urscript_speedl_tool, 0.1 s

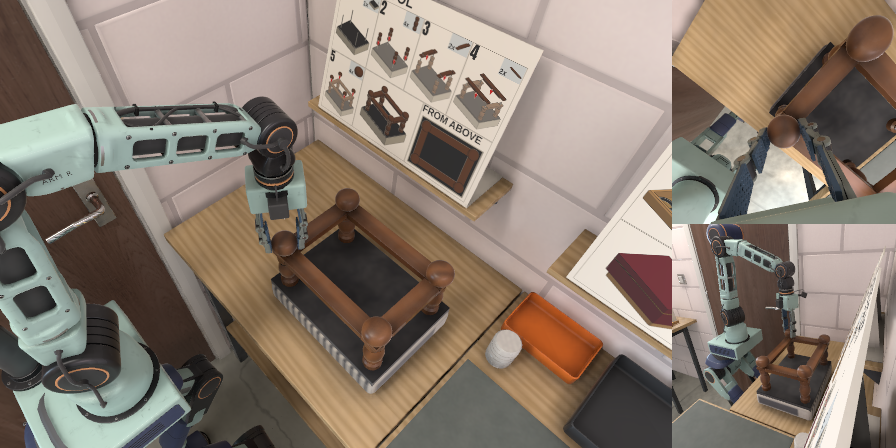R -104 707 516, -1 100 1, 99 1 16, 49. Base. Camera 924, 0 79 62, 100 1 0

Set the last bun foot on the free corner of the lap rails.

speedl(in_tool([-0.002, -0.005, 0.001, 0.04, 0.00, 2.11]), a=5)
rq_move(181)
set_base([0.000, 0.000, 0.00])
